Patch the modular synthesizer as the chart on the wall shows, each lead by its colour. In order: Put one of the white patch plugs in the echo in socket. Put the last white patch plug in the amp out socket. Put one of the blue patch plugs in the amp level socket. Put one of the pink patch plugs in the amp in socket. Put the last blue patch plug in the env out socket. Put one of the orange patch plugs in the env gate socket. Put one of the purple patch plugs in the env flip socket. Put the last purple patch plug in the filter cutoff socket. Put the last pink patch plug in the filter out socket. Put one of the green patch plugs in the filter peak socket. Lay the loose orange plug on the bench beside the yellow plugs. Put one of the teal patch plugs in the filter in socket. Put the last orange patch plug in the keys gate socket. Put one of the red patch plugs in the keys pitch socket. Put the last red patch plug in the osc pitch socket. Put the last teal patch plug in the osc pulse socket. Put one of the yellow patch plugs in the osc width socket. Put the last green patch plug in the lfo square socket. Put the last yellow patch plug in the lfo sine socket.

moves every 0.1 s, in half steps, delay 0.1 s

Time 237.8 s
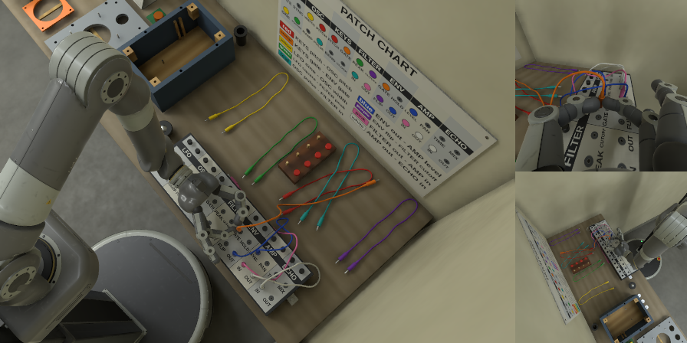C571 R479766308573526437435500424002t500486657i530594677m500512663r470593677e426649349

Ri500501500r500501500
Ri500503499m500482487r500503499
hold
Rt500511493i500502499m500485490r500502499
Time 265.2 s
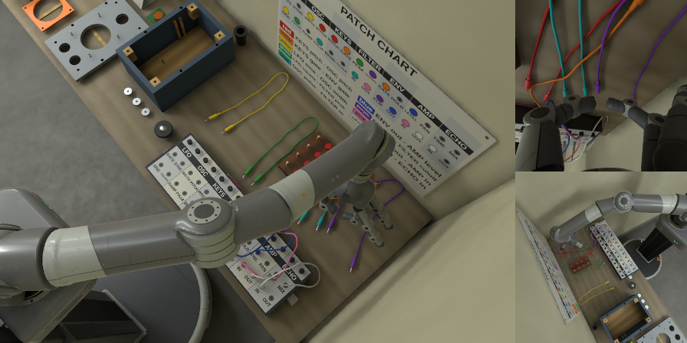C571 R545778319489594467587493451016t500480658i530625657m500519660r470622659e471689291

R500550506500498500500
R497544503
R493532492
R491518484
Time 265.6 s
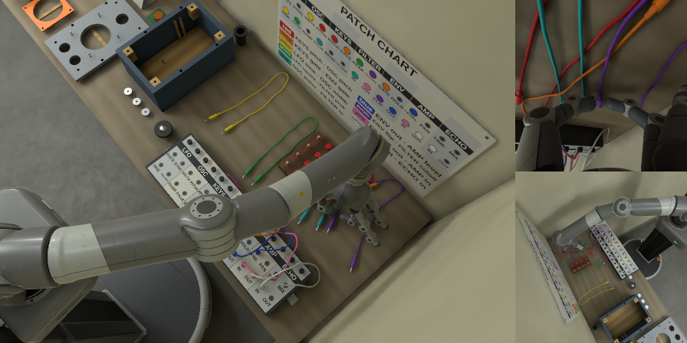C571 R545787320489594467588493452016t500480658i530625657m500519660r470622659e471696294

R490508480
R491504484
R494504490t500499500e502502478
R496504495e501506487
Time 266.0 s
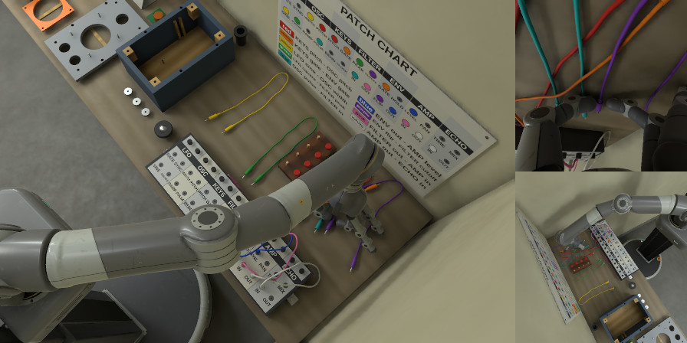C571 R543790316490594467588493452016t500480658i530625657m500519660r470622659e471694288

R499504496e500502494
Re499500498
hold
hold
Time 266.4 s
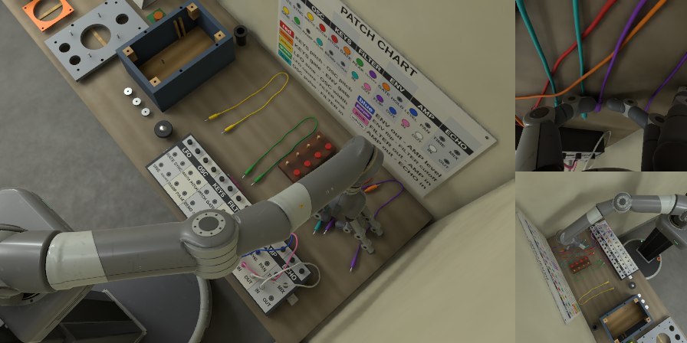C571 R542791316490594467588493452016t500480657i530625657m500519660r470622659e472695286

hold
Rt500498502
hold
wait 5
R494504496
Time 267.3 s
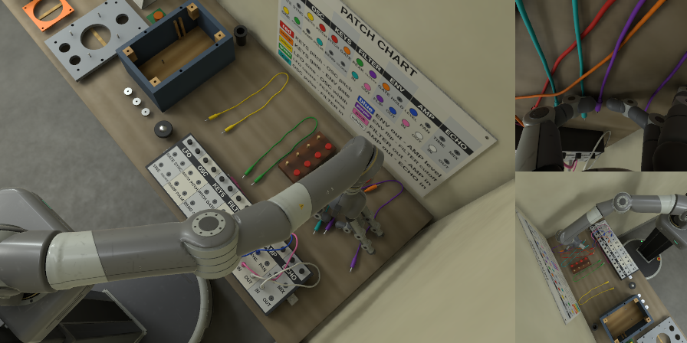C571 R542790316490594467588493452016t500479658i530625657m500519660r470622659e472694286

R490504491t500498502
R492504490
R496504495
hold
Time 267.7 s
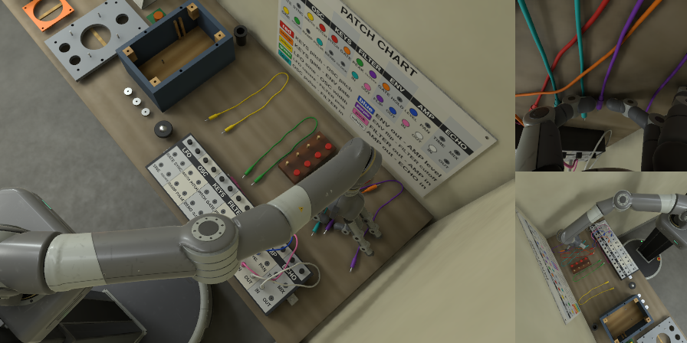C571 R541790314490594467588493452016t500479658i530625657m500519660r470622659e472693284

hold
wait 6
Rt500504501m500495500r500503497
Rt500504500
R499504498500500500500t500504500m500495500
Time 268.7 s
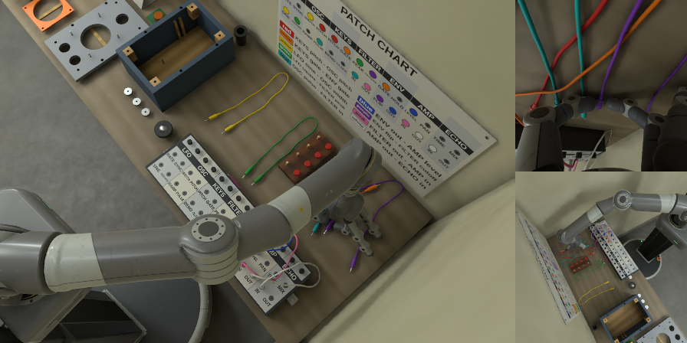C571 R541790314490594467588493452015t500480658i530625657m500518660r470622660e472693284

Rt500504500m500495500
Rm500495500
Rt500504500m500495500
Rt500503498i500499501m500494496r500503498
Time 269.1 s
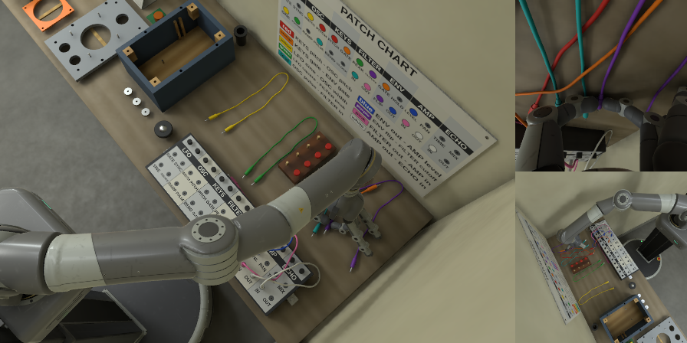C571 R541790314489594467588493452005t500484658i530625657m500512661r470621660e472693284

Rt500508496i500495504m500487492r500499501
Rt500511494i500492507m500483489r500495504
Ri500492506m500483490r500492506
R500502500t500511493i500492506m500482489r500492506
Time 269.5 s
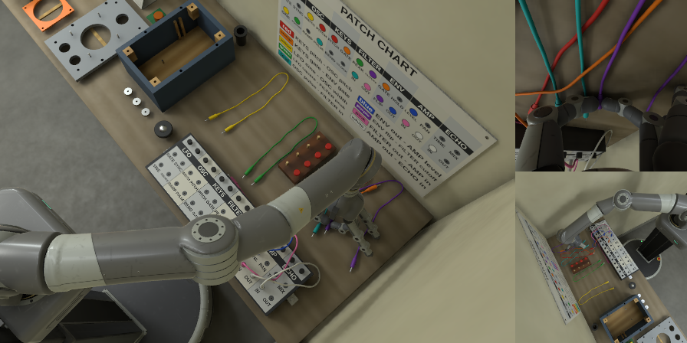C571 R541790314489594467588493452004t500484658i530621661m500511660r470620661e472693284

R500500500t500512493i500492506m500481489r500492506
R500496500i500492506m500480488r500492505
R500490500i500492506r500492505
R500482500t500513492i500492505r500493504
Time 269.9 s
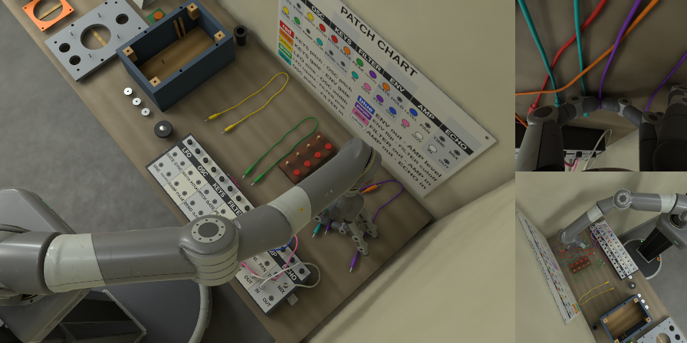C571 R541790314490594467587492452003t500484658i530616664m500511661r470611668e472692283

R498476501i500492505m500480487r500493504
R500472500i500493504r500494503
R500472500i500493504r500495503
R500478500i500494503r500496502
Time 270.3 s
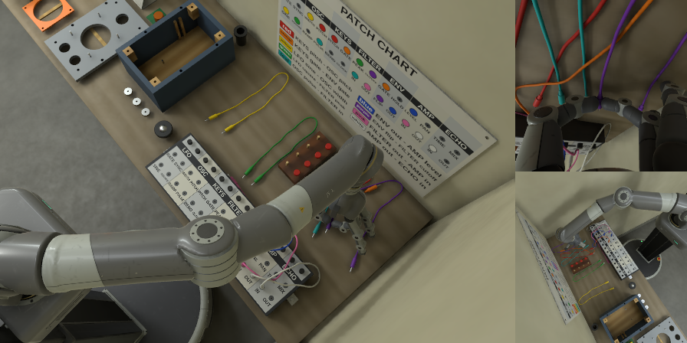C571 R541785314490594467588493452003t500484659i530605671m500510661r470601674e472689282

R500488500
Ri500496502
Ri500496502r500498500
hold
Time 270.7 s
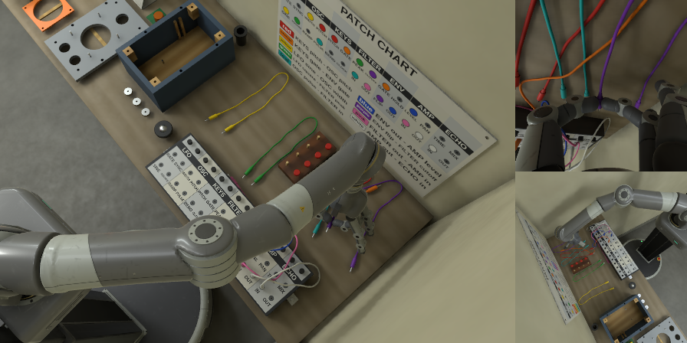C571 R541782314490594467588493452003t500484659i530599675m500510661r470597676e472687282

R500492500t500517489i500498500m500475482r500499500
R500476500t500518488i500499500m500472480
R499450498497500497500t500519488
R498416494490498487500t500519487m500471478
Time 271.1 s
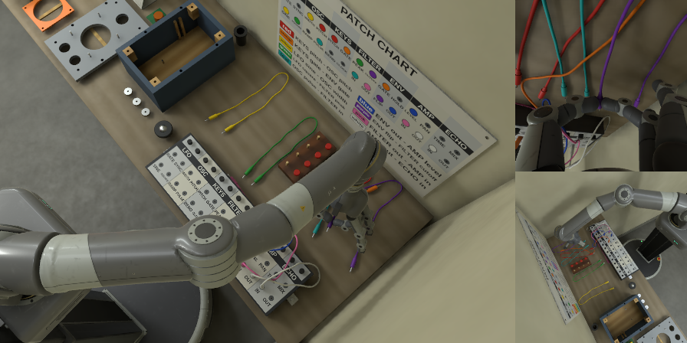C571 R541780314490594467588493452003t500484659i530595676m500510661r470596676e472686282

R499388487484500470500
R497382482478510455500i500499500
R498384479476522445500r500499501e465384493
R500382478481528436500e457388500
